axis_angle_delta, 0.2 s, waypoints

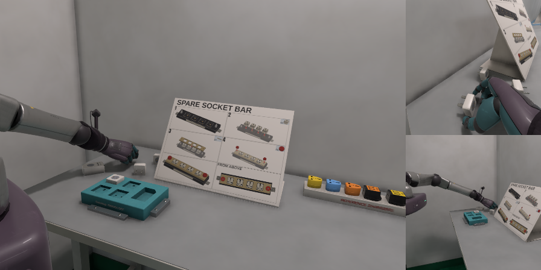R 644 475 27, 53 47 -70, 66 -75 0, 36, tips 15 12 124, 15 82 125, 6 44 74, -10 40 66, -21 39 60. Base. Camera 45 -360 412, 76 59 -28, 62 -78 5

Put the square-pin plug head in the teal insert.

position: 0.0 0.0 -0.2; rotation: 0.96 -0.16 0.23 0.1; gripper: 3.6; thumb: 0.0 0.0 0.0; index: 0.0 0.0 0.0; middle: 0.0 0.0 0.0; ring: 0.0 0.0 0.0; little: 0.0 0.0 0.0
